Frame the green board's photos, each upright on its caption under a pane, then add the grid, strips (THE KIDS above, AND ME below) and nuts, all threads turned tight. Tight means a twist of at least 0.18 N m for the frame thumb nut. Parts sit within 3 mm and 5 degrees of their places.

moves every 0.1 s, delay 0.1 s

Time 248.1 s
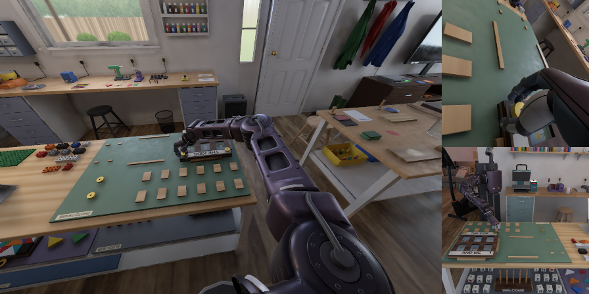C540 R454624384500600501412499547032t513519605i521562606m506565607r492534555l482533550e526560336

R495501523500496499500m499494498
R480500492500495500500i499495499
R476499466501495500500i500499500
R492499463501495500500e519487503
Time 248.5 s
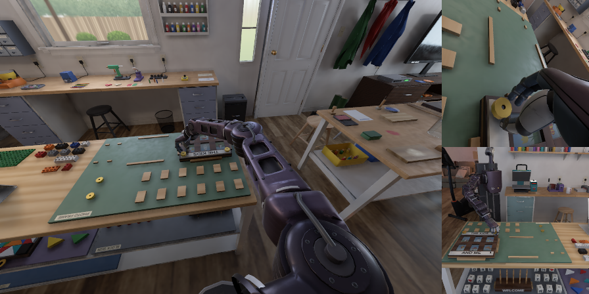C540 R450625384501600500409500541030t509516605i520559606m505559605r492534555l482533550e520563335

R509498476500495501500i500501500m500501501
R521499508500496500500
R521499533500495500500
R507501536500495499500
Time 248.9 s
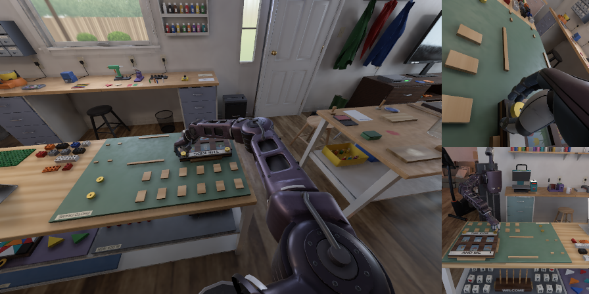C540 R454624385500600501406500534031t513519605i521563606m506564607r492534555l482533550e524563336

R492502522500495500500m499494498
R483500498500495500500i499495499m500498499
R486499482500496500500i500499500
R498498480500496500500
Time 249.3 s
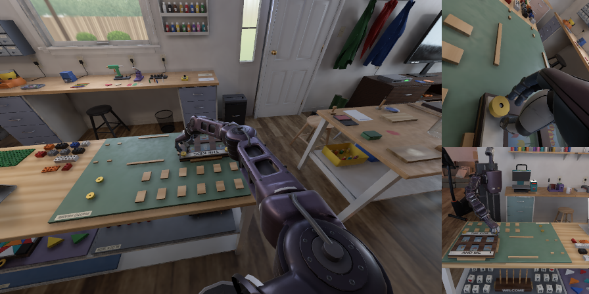C540 R450625387500600500404500528028t510518605i520559605m505559605r492534555l482533550e516566334

R506499487500495500500
R506499493
hold
hold
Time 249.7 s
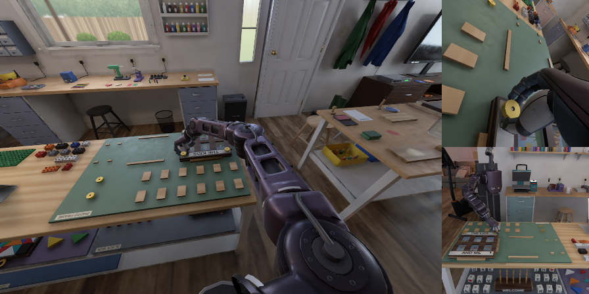C540 R452624384500600500403500524027t513519605i520560606m505559605r492534555l482533550e520565335

hold
hold
hold
R501500499
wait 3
Rt500506500i500494500m500500501
Rm500501500
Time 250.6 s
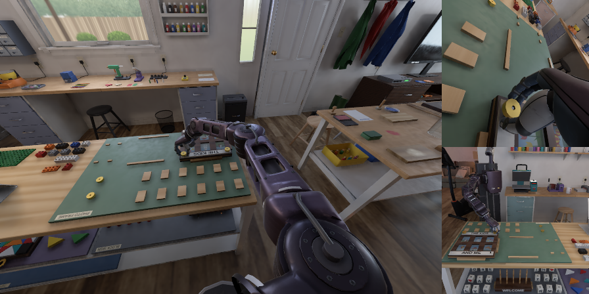C540 R452625384500600500403500524026t513520605i520559606m505560605r492534555l482533550e520565335

Rt500506500i500498500m500500499
Rt500502499i499497499m500499499
Rt501511497i498491498m500494499r500500499
Rt502522492i498485496m500488497r500500498l500500498
Rt502526489i498483494m499486495
Rt502523491i498486495m499489496r500500497l501500498
R500499499500507500500t502521492i497488496m500490496l501501498
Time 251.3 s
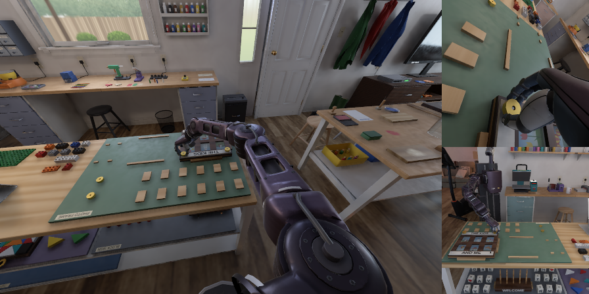C540 R452625384500600500403500524019t513525604i521555606m505558605r492534553l482533548e520565335

R500499500500520500500r500500498e509484502
R500499500500532500500t503522491i497487496m500489496r500500498l500500498
R501499500500537500500t503525489i498485495m499488495r500500498l500500498
R501499499500538500500t504528488i498484495m499487495r500500498e498479501
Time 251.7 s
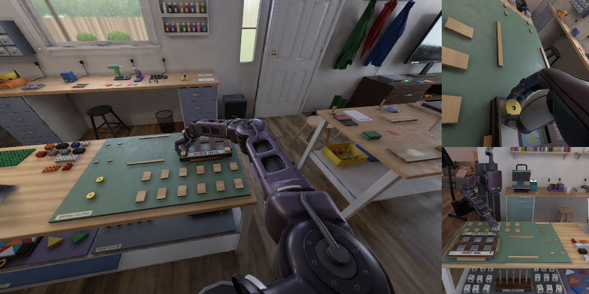C540 R452625384501600500414501551019t513525604i520556605m505558605r492534551l482534546e522558336

R501499500501530501500t504529487i497483494m499486495r500500498l500500498
R501499500501517501500m500485494r500501498l500501498
Rt506526489i496485495m500487495
Rt506529487i496483494m500486494
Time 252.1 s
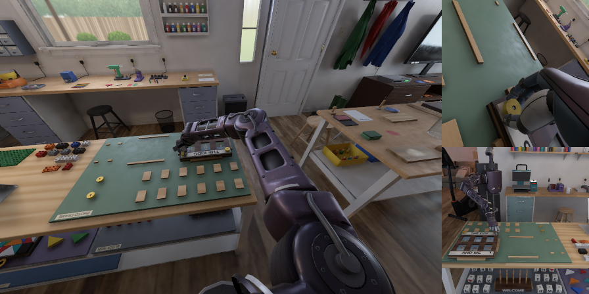C540 R452625384499600500435499576018t511526604i521555605m505558605r492534548l482534543e522555336

Rr499501499
R501499500500503499500t507529487l500501500
R501499500500517499500
R501499500500534500500
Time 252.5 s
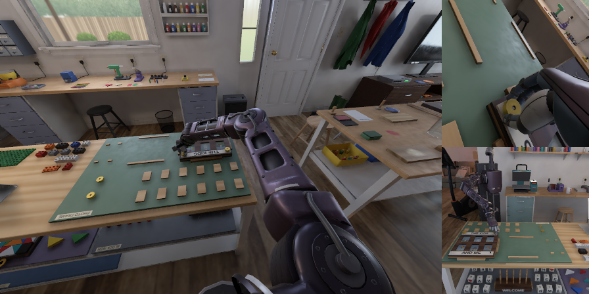C540 R452625384500600500437500578018t511526604i521555606m505558605r491535547l482535543e521554336

R501499500500545500500
R501499500501545500500
R502499500501530499500
hold
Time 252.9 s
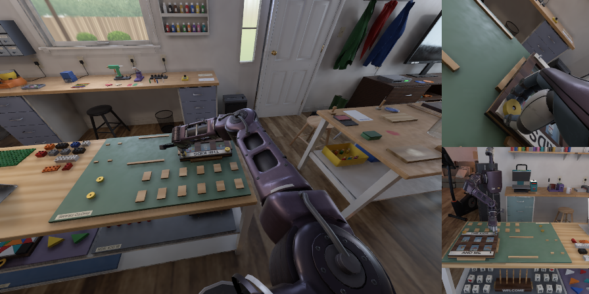C540 R452625384500600500487500599018t509526604i521555605m505558605r491535547l482535543e513555334

R504498500500504500500t511529486r500501499
hold
hold
R504499500500501499500t512529486
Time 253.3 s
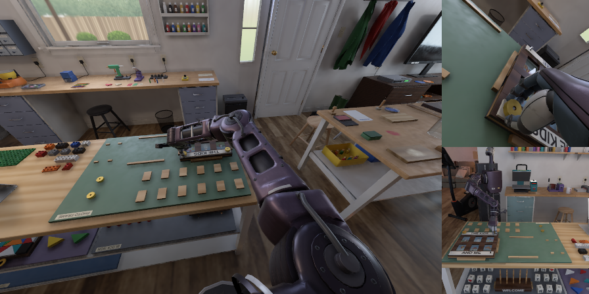C540 R452625384499600501492499600018t508526604i521554605m505558605r491536547l482536543e512555334

R503499500500509499500
R503499500500524499500
R503499500500528499500
R503499500500519499500t513530486
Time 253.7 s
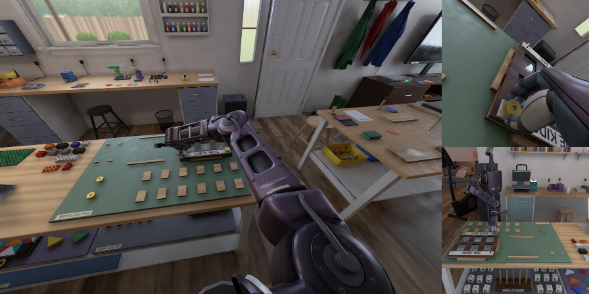C540 R451625384500600501509499600018t509526604i521555606m505558605r491536547l482536543e507556333

hold
hold
Rt511523491i497487496m500489496
Rt504508498i499496499m500496499
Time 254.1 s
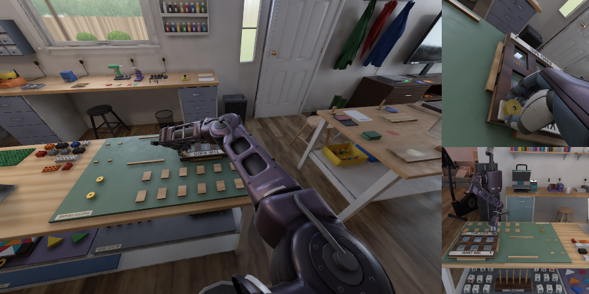C540 R451625384500600501519499598018t509526604i522554606m505558605r491536547l482536543e505557332

Rt500499500i500501500m500501500
Rt500497500i499503500m500503500
R502499499t500496499i499504499m500506500
Rt501488499i499512499m500510500r500499503l500498502
R499499498t503488500i499510500m500505501l500499502
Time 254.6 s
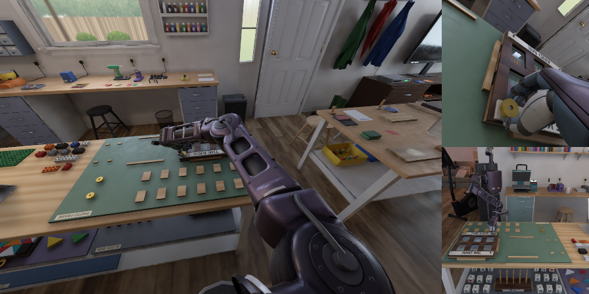C540 R452625384500600501520499598027t509521604i522558605m505562605r491536547l482535543e505557332

Rt503493500i499506500r500498506l500499504
Rt502499501r500499503l500499502
Ri499499500l501498503
R500497499r500500502l501499503
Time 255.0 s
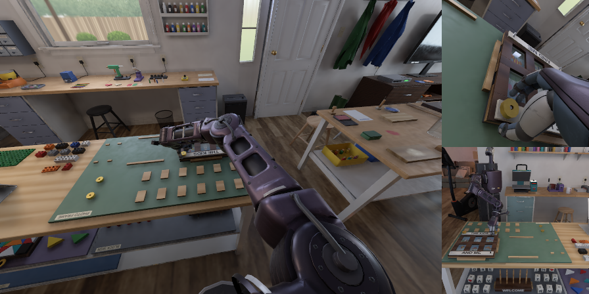C540 R452625384500600501520499598041t512512604i521566605m505566606r492534552l482533547e505557332

R500489499l501500503
R500479499t501500500l500500502
R500473498r500500502
R500474498e504484501
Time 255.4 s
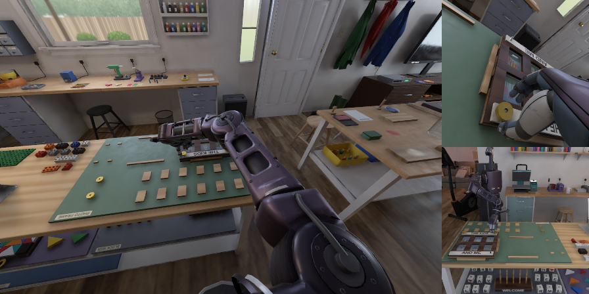C540 R452618384500600501520499598040t513513605i520566605m505566606r492534554l482533550e506553333

R500483498e503488500
hold
hold
hold
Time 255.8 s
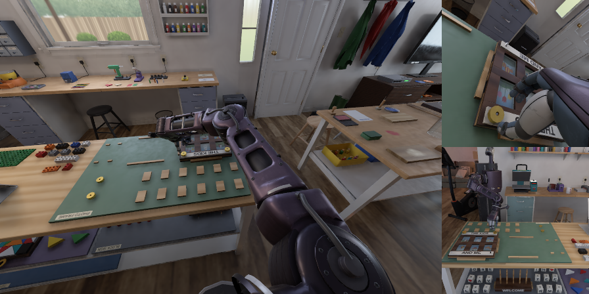C540 R452614384500600500520499598040t513513605i520566605m505566606r492534555l482533550e507551333

hold
hold
R499499499
hold
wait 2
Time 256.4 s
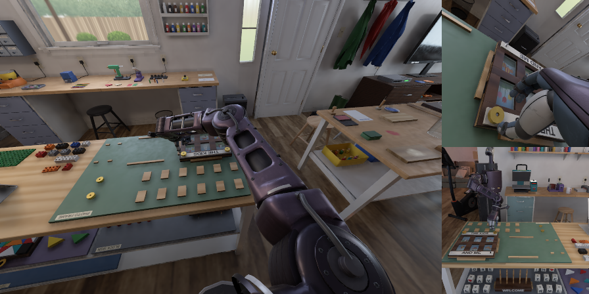C540 R452614384500600500520499598040t513513605i520566605m505566606r492534555l482533550e507551333

hold
B501499506
B503496516
R499499499 B506492528
B508489539
B510487550
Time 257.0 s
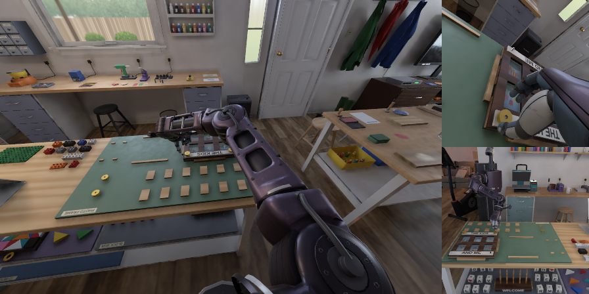C540 R452614384500600501520499598040t513513605i520566605m505566606r492534555l482533550e505551334

B512485559
B514484566
B515482572
B516481578
